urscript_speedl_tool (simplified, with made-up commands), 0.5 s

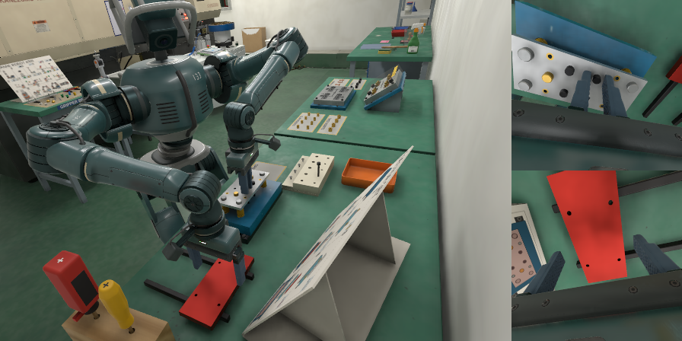R -123 500 422, 0 100 1, -90 0 44, 100. L -65 458 668, -1 100 -1, -33 -1 -94, 18. Base. Camera 565, -4 52 85, 100 9 0

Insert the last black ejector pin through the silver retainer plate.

right: speedl(in_tool([0.000, 0.000, 0.000, 0.00, 0.00, 0.00]), a=5)
right: rq_move(24)
left: speedl(in_tool([0.073, -0.089, -0.058, 0.00, 0.00, 0.00]), a=5)
left: rq_move(201)
set_base([0.000, 0.000, 0.000])
